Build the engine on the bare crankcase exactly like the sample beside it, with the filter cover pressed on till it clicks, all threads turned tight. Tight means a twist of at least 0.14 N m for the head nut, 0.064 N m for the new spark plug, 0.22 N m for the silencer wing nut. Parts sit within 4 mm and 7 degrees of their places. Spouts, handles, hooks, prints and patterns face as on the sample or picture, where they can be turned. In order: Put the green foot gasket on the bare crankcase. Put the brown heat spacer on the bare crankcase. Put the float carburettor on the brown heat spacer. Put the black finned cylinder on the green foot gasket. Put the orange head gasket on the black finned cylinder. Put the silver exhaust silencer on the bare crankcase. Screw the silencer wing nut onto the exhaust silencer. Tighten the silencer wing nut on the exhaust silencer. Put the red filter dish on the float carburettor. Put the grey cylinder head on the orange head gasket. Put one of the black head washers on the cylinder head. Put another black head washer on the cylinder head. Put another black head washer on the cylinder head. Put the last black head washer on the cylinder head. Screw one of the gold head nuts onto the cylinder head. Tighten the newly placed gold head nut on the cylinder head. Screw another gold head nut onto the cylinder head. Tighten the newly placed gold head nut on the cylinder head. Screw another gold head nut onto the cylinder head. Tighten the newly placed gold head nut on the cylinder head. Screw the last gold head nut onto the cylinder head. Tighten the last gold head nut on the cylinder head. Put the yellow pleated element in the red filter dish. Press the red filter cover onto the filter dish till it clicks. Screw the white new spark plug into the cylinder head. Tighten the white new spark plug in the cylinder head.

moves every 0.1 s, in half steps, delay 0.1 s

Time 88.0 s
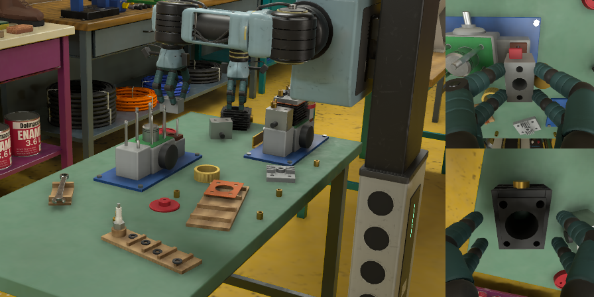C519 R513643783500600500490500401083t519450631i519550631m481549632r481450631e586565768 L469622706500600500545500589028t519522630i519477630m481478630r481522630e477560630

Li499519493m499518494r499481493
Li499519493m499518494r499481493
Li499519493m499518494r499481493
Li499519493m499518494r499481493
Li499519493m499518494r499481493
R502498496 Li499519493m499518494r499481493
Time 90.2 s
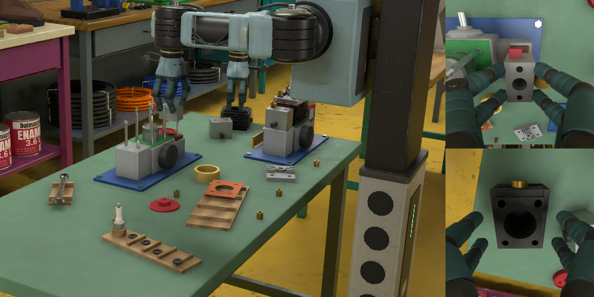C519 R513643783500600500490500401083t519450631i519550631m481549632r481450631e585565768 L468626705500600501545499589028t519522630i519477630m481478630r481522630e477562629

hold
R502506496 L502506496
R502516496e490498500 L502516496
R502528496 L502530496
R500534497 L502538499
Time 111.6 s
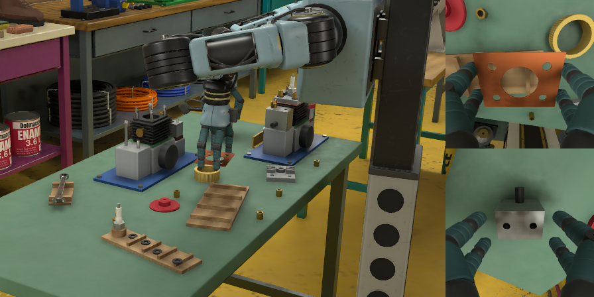C519 R502645756500600500401500484075t519454631i519546631m481546632r481454632e573565771 L496636649500600500527500596091t519553631i519446632m481446631r481554632e477568576

L415402573500512500500
L410408574500512500500
L409414575500512500500
L405418577501514502500
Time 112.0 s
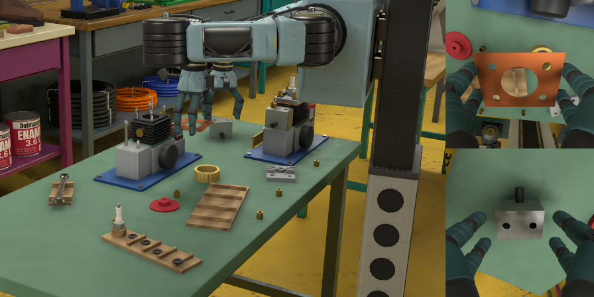C519 R502645756500600500401500484075t519454631i519546631m481546632r481454632e573565771 L481620662501600499534501594091t519553631i519446632m481446631r481554632e475560586

L403426581503514500500
L403442581503514500500
L408464578501512502500
L420496564501510502500
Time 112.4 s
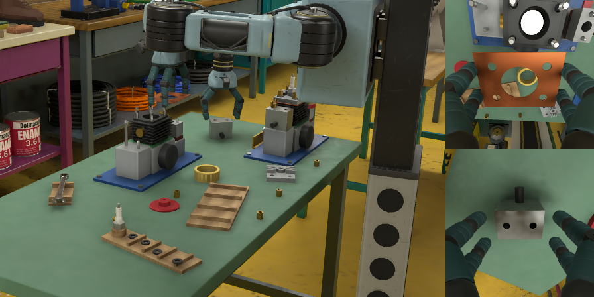C519 R502645756500600500401500484075t519454631i519546631m481546632r481454632e573565771 L467610674502600500540500591091t519553631i519446632m481446631r481554632e476557596

L440530547502508503500
L463550527
L481552511
L492538503
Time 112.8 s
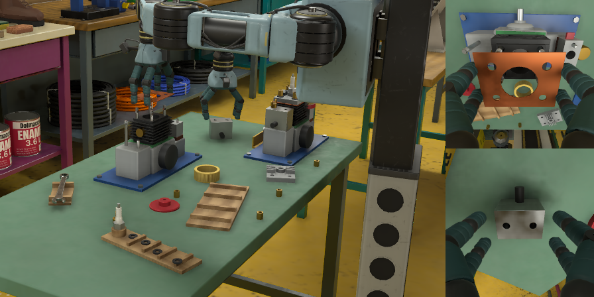C519 R502645756500600500401500484075t519454631i519546631m481546632r481454632e573565771 L458614683502600500544499590091t519553631i519446632m481446631r481554632e478558608

L499522498500502503500
L500508497
hold
hold
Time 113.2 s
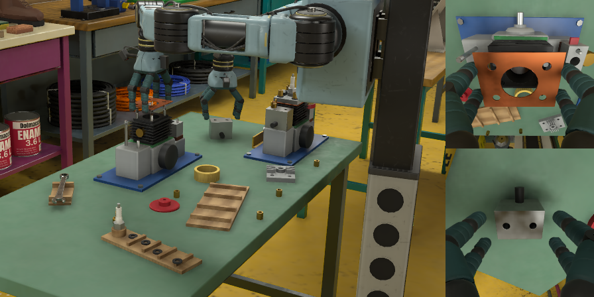C519 R502645756500600500401500484075t519454631i519546631m481546632r481454632e573565771 L457618683501600500545500589091t519553631i519446632m481446631r481554632e478560609

L500502497
L500506497502500499500
L502512499
L503514498
L503514498
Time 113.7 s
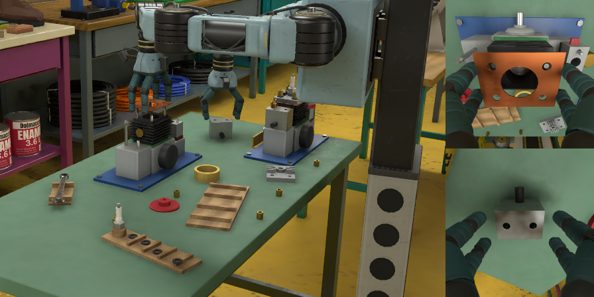C519 R502645756500600500401500484075t519454631i519546631m481546632r481454632e573565771 L457619683501600500545500589091t519553631i519446632m481446631r481554632e478561609

L503512498
L500508497
hold
hold
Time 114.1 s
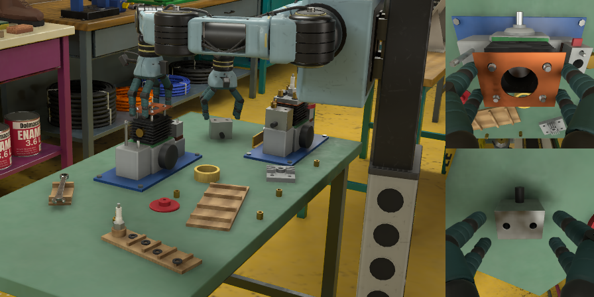C519 R502645756500600500401500484075t519454631i519546631m481546632r481454632e573565771 L457622683501600500545499589091t519553631i519446632m481446631r481554632e479562609

L500498497500500500500
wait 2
R502506499 L502506499
R502514499 L503512498
R502524499 L502520496
